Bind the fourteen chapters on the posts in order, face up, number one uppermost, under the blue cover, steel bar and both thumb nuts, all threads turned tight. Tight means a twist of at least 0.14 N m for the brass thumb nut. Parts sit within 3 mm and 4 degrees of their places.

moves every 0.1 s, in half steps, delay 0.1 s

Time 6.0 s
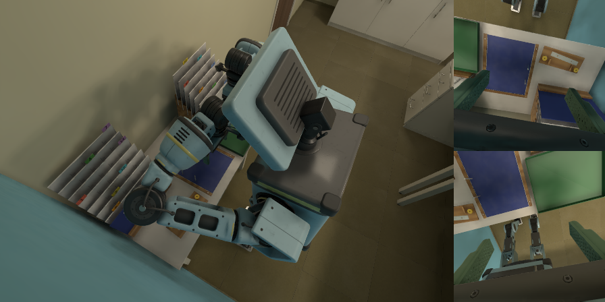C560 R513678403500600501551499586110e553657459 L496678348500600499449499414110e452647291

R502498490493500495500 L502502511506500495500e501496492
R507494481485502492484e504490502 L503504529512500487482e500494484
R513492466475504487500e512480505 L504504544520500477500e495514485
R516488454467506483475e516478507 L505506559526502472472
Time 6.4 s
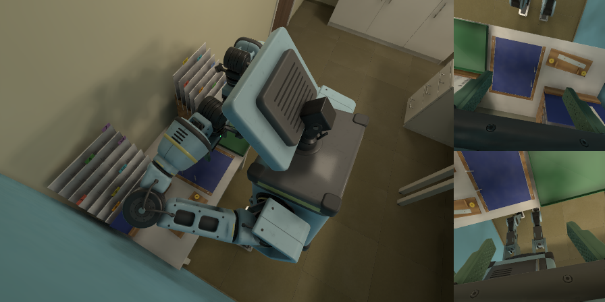C560 R515677399506599490552505585094e554655459 L497679354510599508449511415092e451648289

R518482447460506481500e519480507 L506504569532502467500
R520482443455506478483e514498507 L508504574537500463478
R520478441452506478500e505520506 L508502574540500461500
R520476443451504476483e500536506 L507500570539500459478
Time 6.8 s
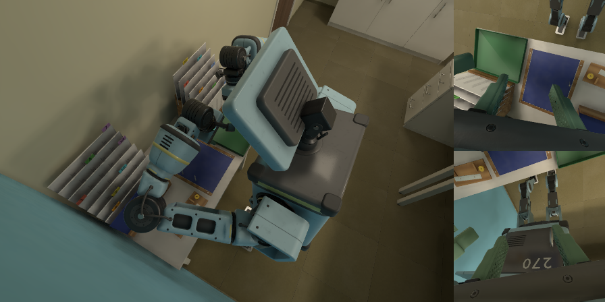C560 R519673386520589458559524577064e557655460 L499680370536588532457546423056e449662288

R521472448452504475500 L506500566537500460500
R519470452452504475482 L505498561537498460478
R518468456454504477500 L503498556537496460500
R516466460454504477482 L499500548536494459482
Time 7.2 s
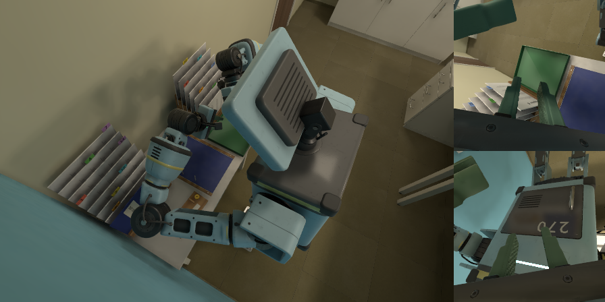C560 R523667375532563429567538564032e557664461 L500679383558561554477576439021e450679287

R514464464452504475500 L497500542536492459500
R511464472454502474500e506550500 L492498536537490460500
R507462478454502474500e507550499 L487500527537486460500
R506460482454502474500e507556496 L482504518536484462500
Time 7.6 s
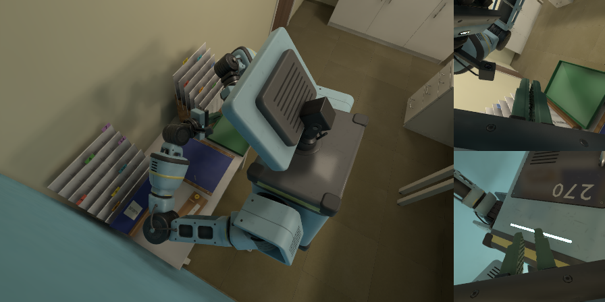C560 R525659369539528412576544548016e558676461 L499679391567524571507592462003e456700284

R501458486454502471500e506558492 L477508507534480463500
R496460493456502470500 L472512495533478461500
R492462499456502470500 L467518483531476463500
R488464505456502470500 L462526472528472462500
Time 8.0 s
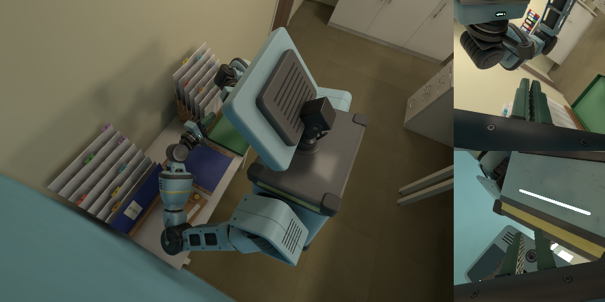C560 R524650367539488409586540531016e559689459 L493682391556487582538592489003e469721276

R486466512457502468500 L461534454527468464500
R483468517457500468500 L461540439525466465500e617580434
R480472520458500470500 L466548424520464467500e626564426
R478476524460500469500 L471554411515464471500e642554429
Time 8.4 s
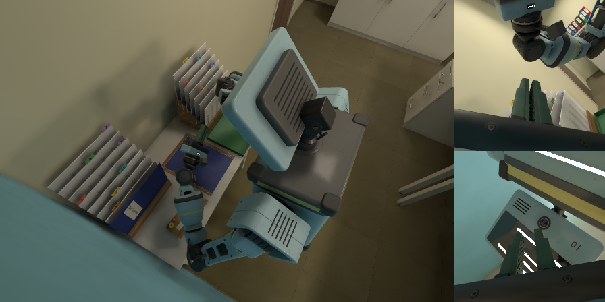C560 R521642370531451418594527519016e562702454 L484690378526460588560578518003e494738262

R475482529460498469500e516556476 L479556402512466474500e658540433
R473486536459498467500 L487558393510466475500e669522436
R473490542459496467500 L499554388507466481500
R471496546457496466500 L509554387504468483500
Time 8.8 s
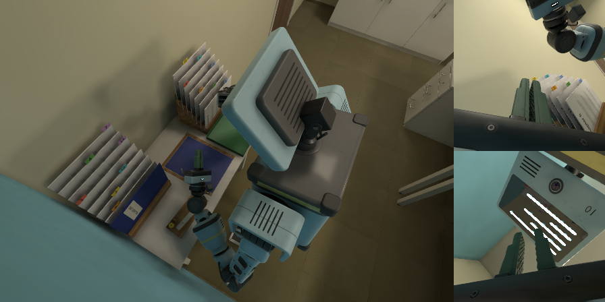C560 R515639378516422439598508516016e566715447 L481702355494453588565565540003e530743247

R471500552456496467500 L519550387504470486500
R470506557456494467500 L526548386502472487500
R471514559457492468500e530552456 L536542388501472489500
R472522563456492470500e533550453 L541540388501472489500e646428504
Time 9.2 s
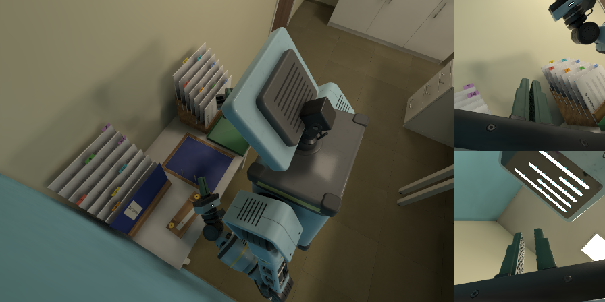C560 R508640390496405468597489521016e572728438 L485713330469454584560559554003e565732240

R475530569454492471500e538550449 L543532397501476492500e634430533
R476536571454490471500 L544524410500478494500e610434540
R480544575452488472500 L538516433500484497500e581448539
R483554578452488472500 L528510455500490497500e555466543
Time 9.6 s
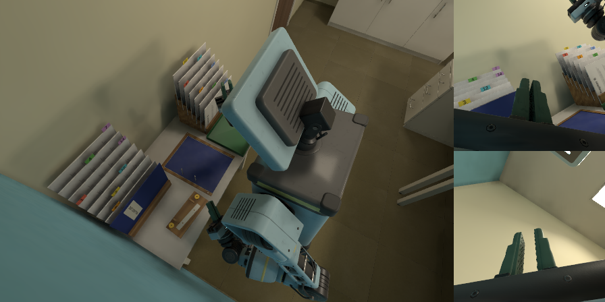C560 R504648406475403501591477534016e581738426 L494719310453458578553557563003e589717246

R487562580452488475500 L516504476502494499500e529484533
R491570579452488475500
R500578579451488476500
R507584579448488479500e567516446
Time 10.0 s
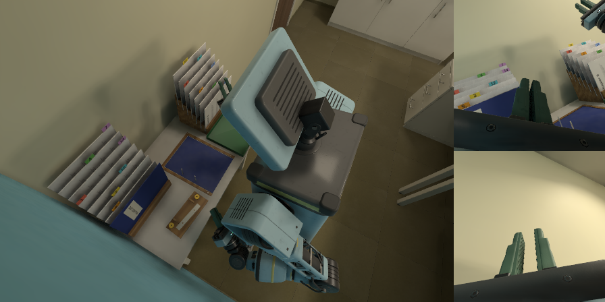C560 R502663424456416532583476551016e594745415 L496719307451458576552556564003e593715250

R514596578448488479500e572510452
R521600577449486480500
R528606573447486482500
R536604567450486485500
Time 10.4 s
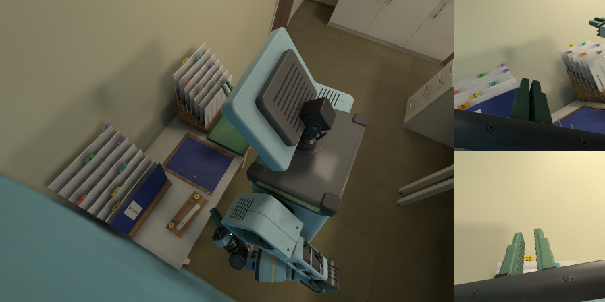C560 R505682439442438553574486565016e606746407 L496719307451458576552556565003e593715250

R542608561450486485500e587482488
R547604557450486485500
R549596551454486487500
R548584541458486488500
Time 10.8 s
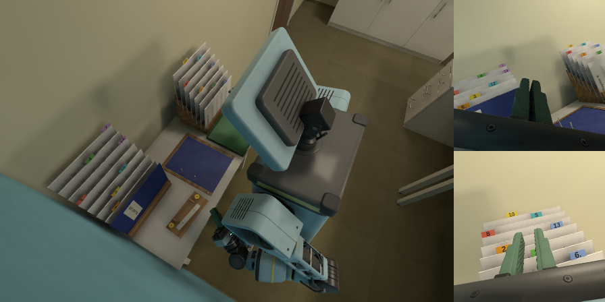C560 R516707453429471564565507576016e630740404 L496719307451458576552556565003e593715250

R539564530468490490500
R527544519478492493500
R515524511486496496500
hold
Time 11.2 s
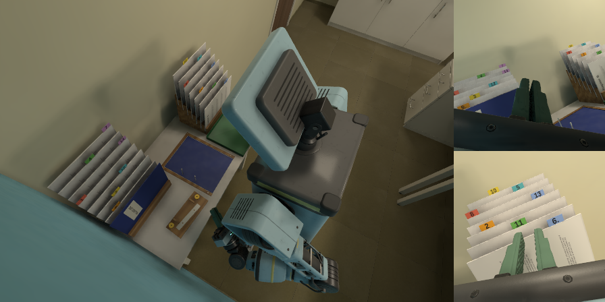C560 R523718457423486563560518578016e640734408 L496719307451458576552556565003e593715250

hold
R499500498
hold
R499502498500498500500
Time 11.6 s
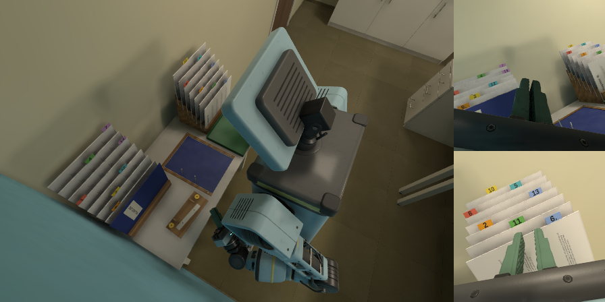C560 R523718457424486563561518577016e640734408 L496719307451458576552556565003e593715250

R496506493497494500500
R493512485493488501500
R490518477490480501500
R488524468486474502500e518486503
